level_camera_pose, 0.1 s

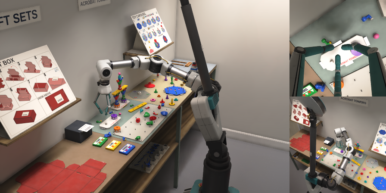R -253 941 1880, -5 100 7, 100 5 6, 22, tips 0 -17 199, 15 9 199, -15 9 199. Camera 1002, 0 40 91, 100 0 0
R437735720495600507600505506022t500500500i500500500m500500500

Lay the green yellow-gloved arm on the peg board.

R427739716490599513599511496021t500501500i499500500m500499500
